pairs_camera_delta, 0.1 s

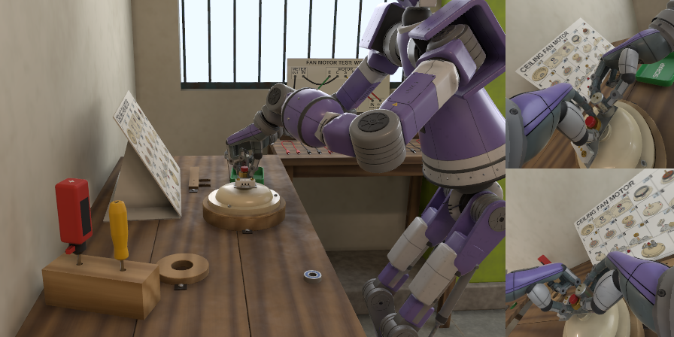R -26 -24 1366, -3 63 -78, -100 -1 2, 20, tips 15 26 124, 24 62 126, 6 61 124, -10 41 58. L -25 8 1320, -6 95 31, 91 18 -38, 11, tips 14 -27 124, 22 -61 126, 7 -44 64, -10 -42 57. Base. Camera 509, 1 -96 -29

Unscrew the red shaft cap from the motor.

R: position x=+0 y=+0 z=-1 rotation rx=+0.0 ry=+0.0 rz=+0.1 grip=-15 thumb thumb_x=+1 thumb_y=+15 thumb_z=-4 index index_x=-1 index_y=-9 index_z=-3 middle middle_x=+0 middle_y=-5 middle_z=-2 ring ring_x=+0 ring_y=+1 ring_z=-2 | L: position x=+1 y=-1 z=+1 rotation rx=+0.1 ry=+0.1 rz=+0.0 grip=-11 thumb thumb_x=+6 thumb_y=-41 thumb_z=-19 index index_x=+2 index_y=+39 index_z=-23 middle middle_x=+0 middle_y=+0 middle_z=+0 ring ring_x=+0 ring_y=-1 ring_z=-1
